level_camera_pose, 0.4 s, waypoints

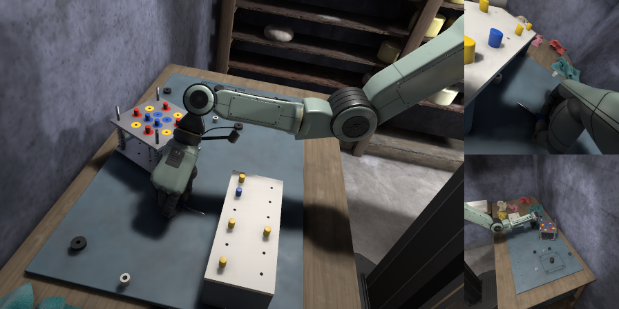R -59 602 481, 0 100 0, -40 0 -92, 3, tips 22 40 129, 24 72 130, 8 52 90, -13 49 79. Base. Camera 1493, 8 66 75, 99 -12 0
R485651370500600500460500408003t500500500i500500500m500500500r500500500 B500500500

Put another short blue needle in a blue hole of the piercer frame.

R485651370500600500460500408000t500504500i500496501r500500499
